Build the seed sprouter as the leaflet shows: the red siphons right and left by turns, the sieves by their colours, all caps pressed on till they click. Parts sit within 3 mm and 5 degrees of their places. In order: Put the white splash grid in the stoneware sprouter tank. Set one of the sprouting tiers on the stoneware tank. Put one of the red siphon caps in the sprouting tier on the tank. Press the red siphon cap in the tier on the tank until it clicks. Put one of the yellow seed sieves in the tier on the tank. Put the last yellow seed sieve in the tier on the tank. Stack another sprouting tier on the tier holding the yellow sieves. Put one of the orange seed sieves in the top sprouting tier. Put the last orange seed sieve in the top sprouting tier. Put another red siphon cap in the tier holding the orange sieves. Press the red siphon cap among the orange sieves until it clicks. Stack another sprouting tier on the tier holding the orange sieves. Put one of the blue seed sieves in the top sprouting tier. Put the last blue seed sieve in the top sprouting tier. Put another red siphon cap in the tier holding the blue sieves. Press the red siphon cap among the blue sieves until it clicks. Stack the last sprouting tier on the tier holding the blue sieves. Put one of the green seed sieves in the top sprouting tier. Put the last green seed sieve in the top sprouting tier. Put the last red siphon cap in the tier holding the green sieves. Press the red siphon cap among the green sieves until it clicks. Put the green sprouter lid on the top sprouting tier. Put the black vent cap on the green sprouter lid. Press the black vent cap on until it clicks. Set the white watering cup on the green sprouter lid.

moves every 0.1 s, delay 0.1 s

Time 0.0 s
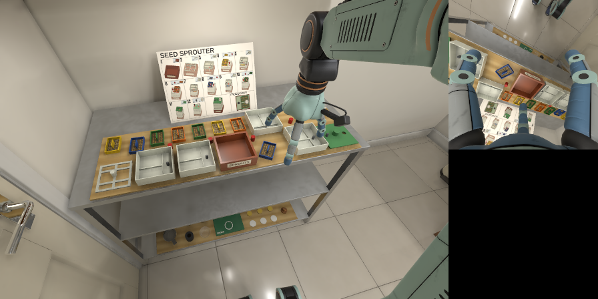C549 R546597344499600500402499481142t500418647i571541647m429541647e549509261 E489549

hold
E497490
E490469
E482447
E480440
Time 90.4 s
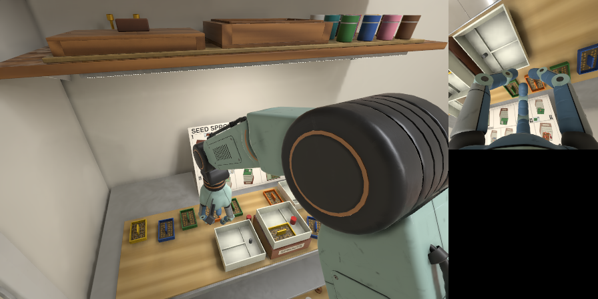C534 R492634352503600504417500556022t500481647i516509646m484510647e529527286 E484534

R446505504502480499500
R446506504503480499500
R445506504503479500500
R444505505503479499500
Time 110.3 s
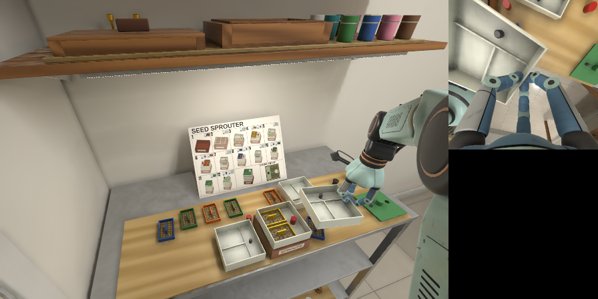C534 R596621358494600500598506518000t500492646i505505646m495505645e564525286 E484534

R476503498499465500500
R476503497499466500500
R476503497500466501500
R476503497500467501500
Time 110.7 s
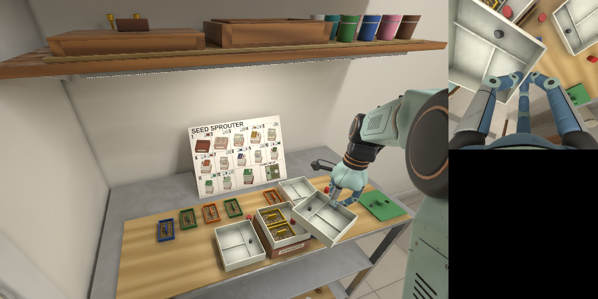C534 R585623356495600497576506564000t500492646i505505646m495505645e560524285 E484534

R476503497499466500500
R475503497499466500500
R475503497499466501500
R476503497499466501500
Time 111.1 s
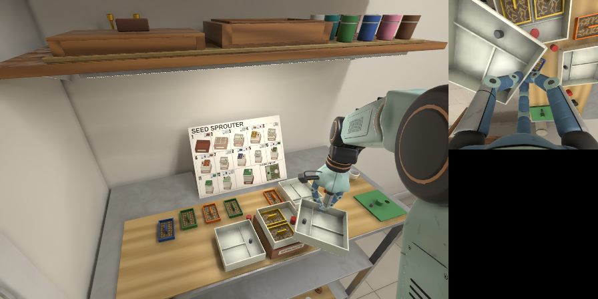C534 R575624355498600494535506593000t500492646i505505646m495505645e556523284 E484534

R476503497500466501500
R478503498500469500500
R480502498499472500500
R486501498499480500500
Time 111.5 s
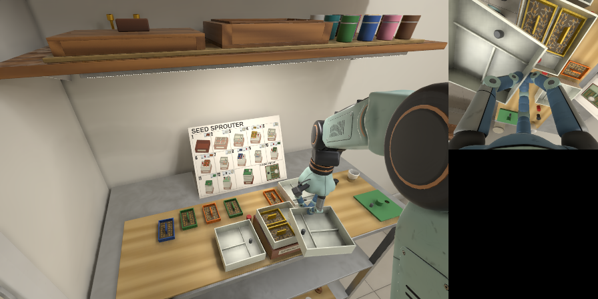C534 R565626354500600494487506599000t500492646i505505646m495505645e552522282 E484534

R492500499500488500500
R496500499500494500500
hold
hold
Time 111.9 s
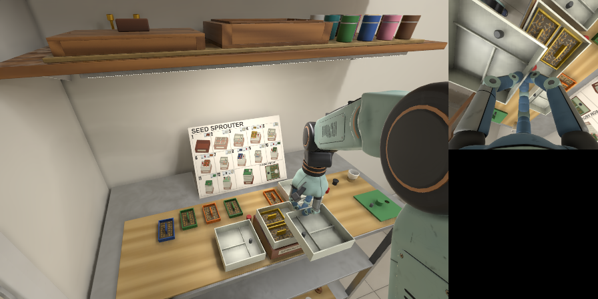C534 R561626353501600494471506595000t500492646i505505646m495505645e551521282 E484534

hold
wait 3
R496500505
R491501510499500499500
R483502517
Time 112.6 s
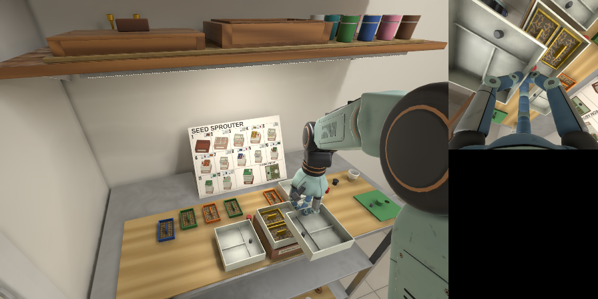C534 R561626354501600494471506595000t500492646i505505646m495505645e551522282 E484534

R477502523499500499500
R473503526499500498500
R473504527499500498500
R477505523499500498500
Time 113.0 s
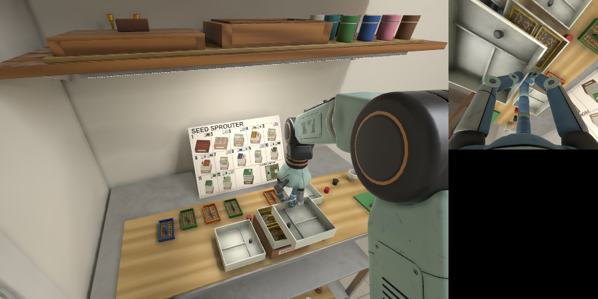C534 R552627363504600493471508595000t500492646i505505646m495505645e548526290 E484534

R482507518498500498500
R489509510
R496510503
R500507500
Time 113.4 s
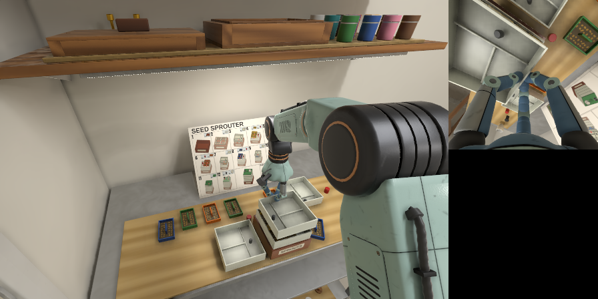C534 R544631371506599490471511595000t500492646i505505646m495505645e545532298 E484534

R500505500
R499503501
R498502501
R497500501
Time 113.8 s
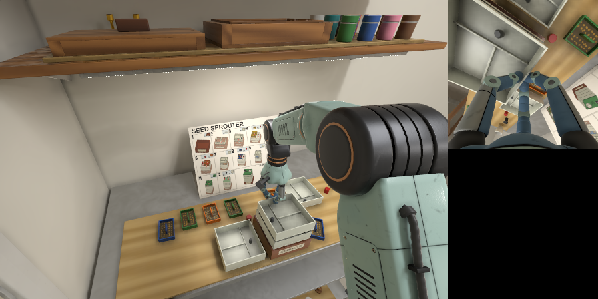C534 R544633371506599491471511595000t500492646i505505646m495505645e545533299 E484534

R497500501
R498501501501500501500
R500502500501500502500
R502502499501500503500i468480467
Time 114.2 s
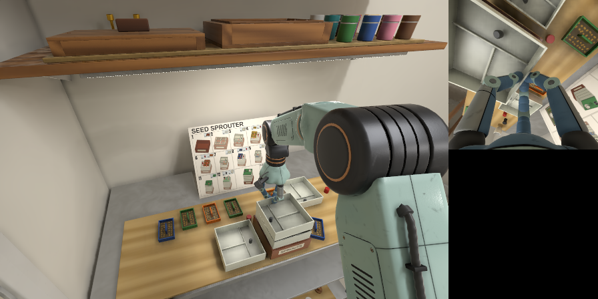C534 R543634372506599491471510595000t500492646i505504646m495504645e544533299 E484534

R502502499501500503500
hold
Rt500523485i474484477m526483477
R500501500500500500500t500508496i490494494m510494494
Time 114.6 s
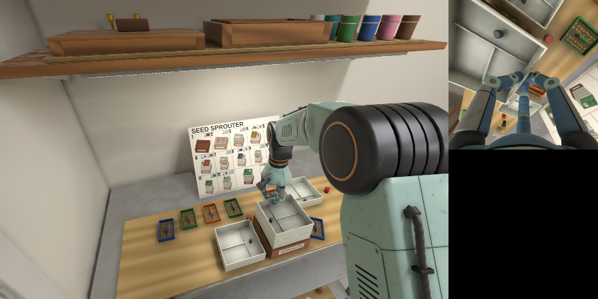C534 R543634372502600493471507595000t500492646i505505646m495505645e545533298 E484534

Rt500499500i501500500m499500500
Rt500497500i502502500m497502500
Rt500495500i504502500m496502500
Rt500492500i507503500m493503500
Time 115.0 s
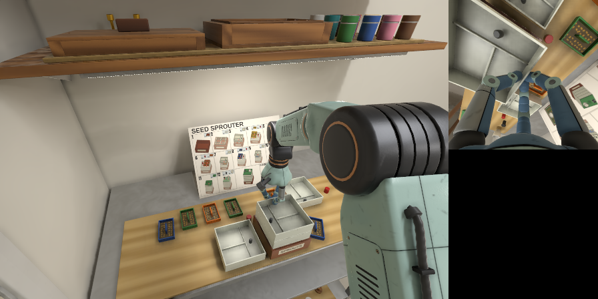C534 R543634372502600493471507595003t500489647i507506646m493506646e545533298 E484534

Rt500492500i507503500m493503500
Rt500496500m494502501
Ri503501501
Rt500501500
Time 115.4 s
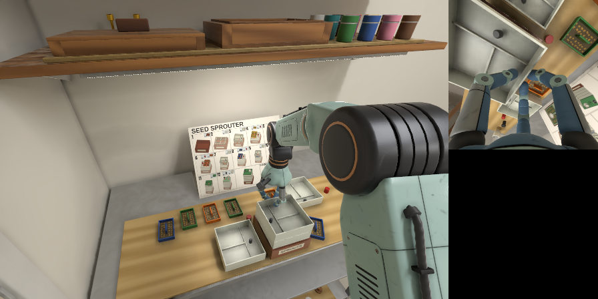C534 R543635371502600493471507595018t500481646i513509646m486509646e545533298 E484534

Ri501500500
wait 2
R500493500i501500500
R500485500
R500476500500499500500
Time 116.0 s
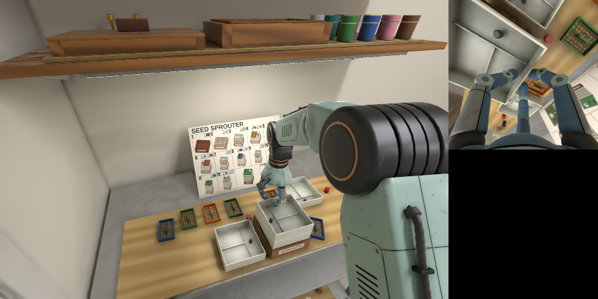C534 R543634371502600493471507595019t500482646i515509646m485509647e545532298 E484534

R496471500500497500500t500499500i501500500m498500500
R483470502500487500500
R469472504501476501500
R460481504501469501500
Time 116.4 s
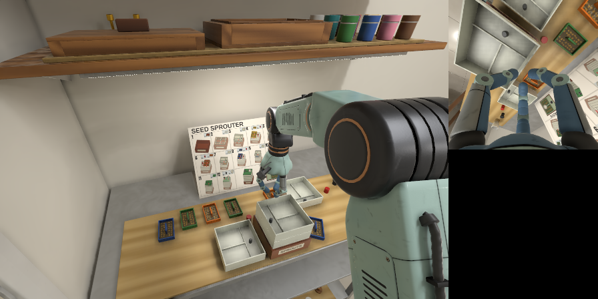C534 R540622372502600494463507593021t500481646i516509646m484509647e544530294 E484534

R457491504500466501500
R457503504500466500500
R458511504501466500500
R457519504501466501500
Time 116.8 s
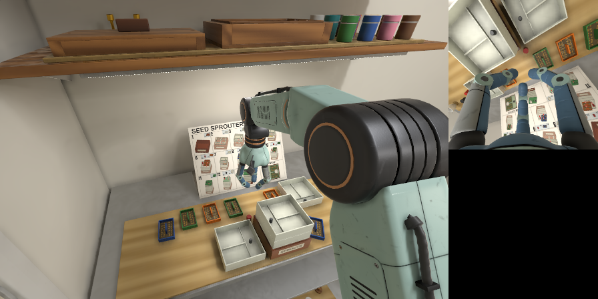C534 R522618374504600496423506564022t500481646i516509646m483509647e538531295 E484534

R457524504500466500500
R456530505500466500500
R457533505500466500500
R460532504500468500500
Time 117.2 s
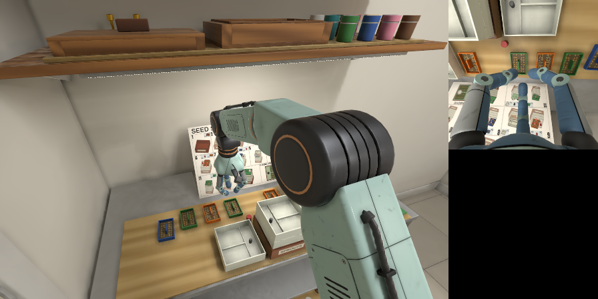C534 R503628376505600499402505518022t500481646i516509646m483509647e530537300 E484534

R465527503501472500500
R475520502501480500500
R485512501500488500500
R493506501500494500500
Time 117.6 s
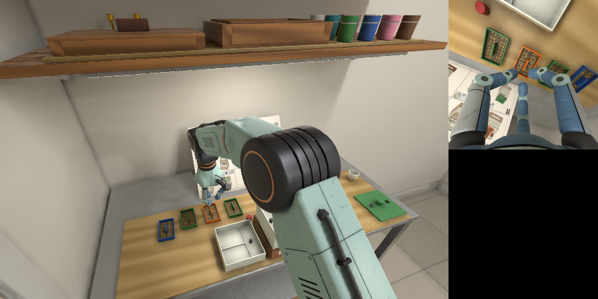C534 R489639377506600501403506477022t500481646i516509646m483509647e522545304 E484534

hold
hold
hold
hold
hold
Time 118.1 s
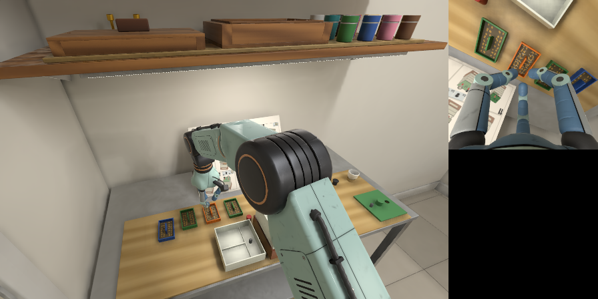C534 R487641377506600502404506471022t500481646i516509646m483509647e521546305 E484534

hold
R501505499
R501512499
R501520499
R501526499
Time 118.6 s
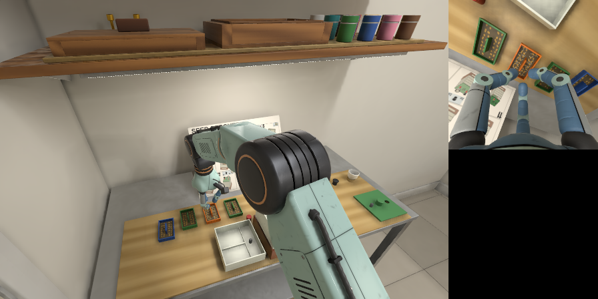C534 R487644377506600502404506472022t500481646i516509646m483509647e520546305 E484534

R500525500
R500520500
R500514500
R500510500
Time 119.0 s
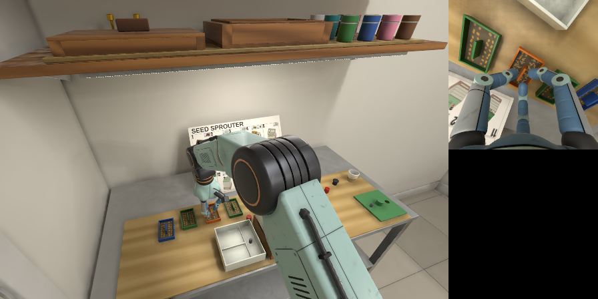C534 R487654377506600502404506472022t500481646i516509646m483509647e519550308 E484534

R500505500
hold
hold
Rt500505500i496498500m505498500
hold
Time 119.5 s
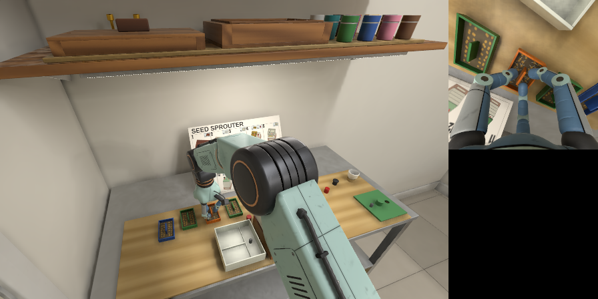C534 R487656377506600502404506472022t500481646i516509646m483509647e519551309 E484534

Rt500505500i496498500m505498500
Rt500505500i496498500m505497500
Rt500501500i499500500m501499500
Rt500504498i495497497m506497497
